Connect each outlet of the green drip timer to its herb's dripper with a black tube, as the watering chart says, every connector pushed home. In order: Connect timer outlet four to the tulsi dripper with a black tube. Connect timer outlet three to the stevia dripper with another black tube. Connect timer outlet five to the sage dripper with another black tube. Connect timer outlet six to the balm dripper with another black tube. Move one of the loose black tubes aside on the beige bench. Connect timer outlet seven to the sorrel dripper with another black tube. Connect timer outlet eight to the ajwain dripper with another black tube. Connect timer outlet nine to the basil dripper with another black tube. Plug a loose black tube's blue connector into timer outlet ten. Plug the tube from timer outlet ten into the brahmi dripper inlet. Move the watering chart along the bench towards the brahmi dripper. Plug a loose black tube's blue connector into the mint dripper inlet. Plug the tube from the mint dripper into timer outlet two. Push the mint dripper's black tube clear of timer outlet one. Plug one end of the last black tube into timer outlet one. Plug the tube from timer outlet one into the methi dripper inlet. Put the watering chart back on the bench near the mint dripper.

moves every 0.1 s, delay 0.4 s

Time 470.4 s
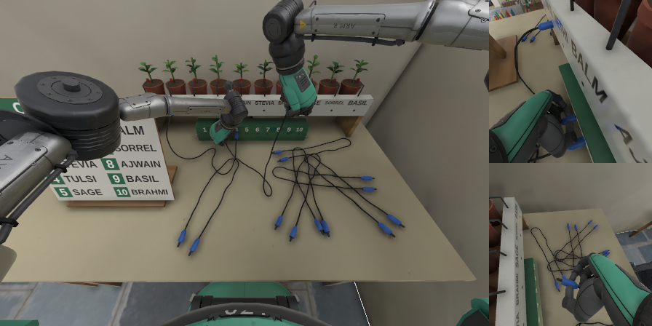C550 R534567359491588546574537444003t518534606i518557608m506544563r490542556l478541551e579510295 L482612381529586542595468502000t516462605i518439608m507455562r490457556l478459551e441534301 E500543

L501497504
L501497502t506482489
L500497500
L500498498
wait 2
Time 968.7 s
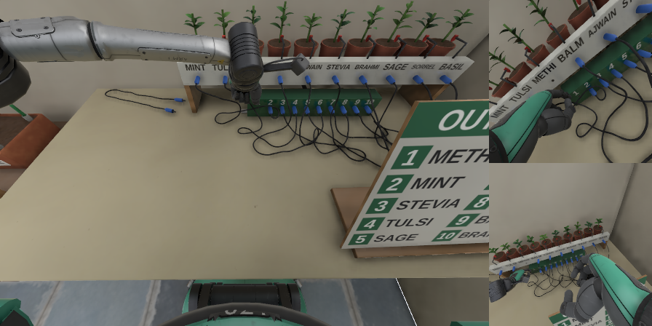C555 R573495300440577520553520582015t517526606i517568608m506543574r490541566l478539560e627522239 L503578354500600500501500400000t533422594i529390621m505460564r490462559l478463554e426515294 E500543

L499514500
L500514500
L501511497
L502506491
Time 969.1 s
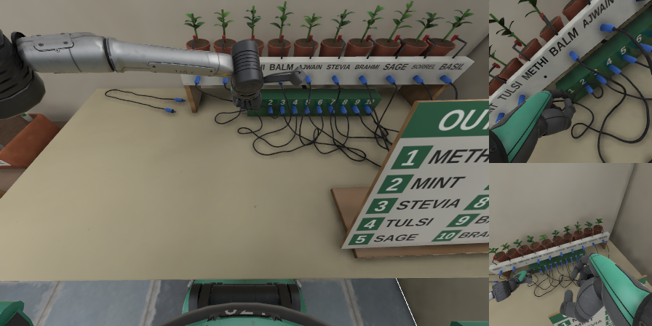C555 R573495300440577520553520582015t517526606i517568608m506543574r490541566l478539560e627522239 L504584354500600500501500400000t533422594i529390621m505460564r490462559l478463554e427518295 E500543

L504503485
L505502482
L507502480
L507502479
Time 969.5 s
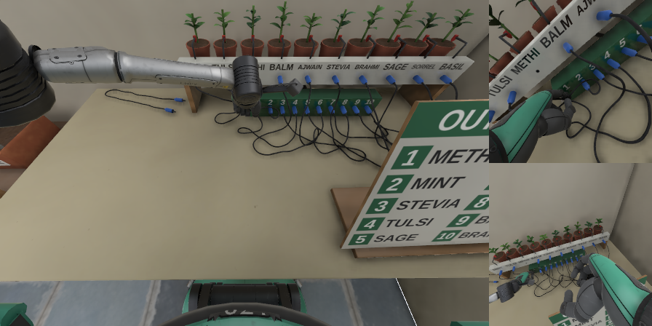C555 R573495300440577520553520582015t517526606i517568608m506543574r490541566l478539560e627522239 L504590354501600500501500400000t533422594i529390621m505460564r490462559l478463554e427520296 E500543

L507503480
L506504480
L506505480i500501500
L506506480
